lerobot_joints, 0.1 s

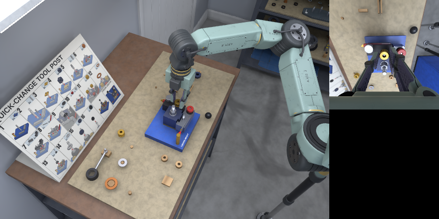R joints 61 111 -77 107 -65 95 138, 673 -24 125, 0 1 -100, -100 -2 0, 27. Torso joints 583. Base. Camera 421 551 906, 28 -53 -80, -87 -48 1
{"j1.pos": 61.3, "j2.pos": 111.5, "j3.pos": -76.8, "j4.pos": 106.8, "j5.pos": -65.3, "j6.pos": 95.4, "j7.pos": 137.9, "grip.pos": 23, "t1.pos": 583.1, "forward.pos": 0.0, "left.pos": 0.0, "turn_left.pos": 0.0}

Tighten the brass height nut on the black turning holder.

{"j1.pos": 60.1, "j2.pos": 107.4, "j3.pos": -74.1, "j4.pos": 106.8, "j5.pos": -68.2, "j6.pos": 99.3, "j7.pos": 113.2, "grip.pos": 22, "t1.pos": 583.9, "forward.pos": 0.1, "left.pos": 0.0, "turn_left.pos": 0.0}
